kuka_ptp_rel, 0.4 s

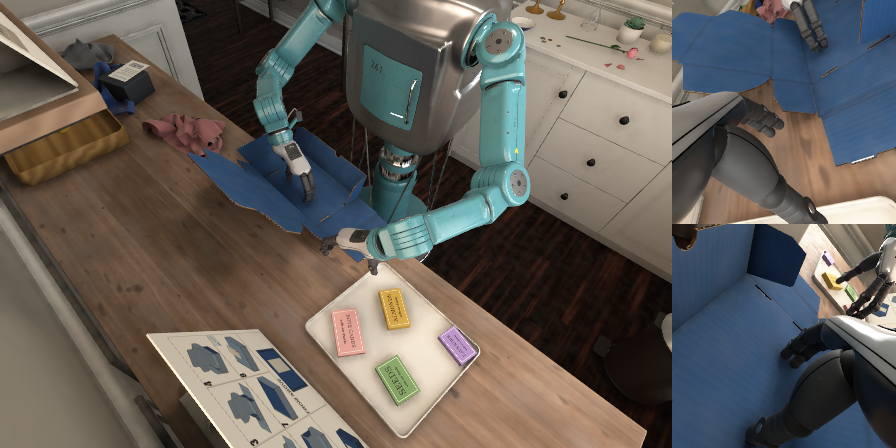R joints 49 22 -52 98 60 -71 -31, 467 -21 817, 7 0 -100, 14 99 1, 80, tips 15 -1 125, 21 95 125, 4 94 125. L joints 53 38 -30 75 82 -82 -59, 554 257 852, 0 -4 -100, -28 96 -4, 96, tips 15 12 123, 21 -106 124, 4 -107 125. Torso joints 268. Base. Camera 910 531 1575, -45 -41 -80, -70 71 3

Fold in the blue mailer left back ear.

R: PTP_REL {A1 0.03, A2 -0.08, A3 -0.07, A4 0.06, A5 -0.14, A6 -0.06, A7 0.15}
R: GRIP(65.5)
R: SET_index({index_x -1.1, index_y -1.3, index_z 0.1})
L: PTP_REL {A1 -0.54, A2 -4.23, A3 -2.63, A4 3.28, A5 -4.23, A6 2.40, A7 5.69}
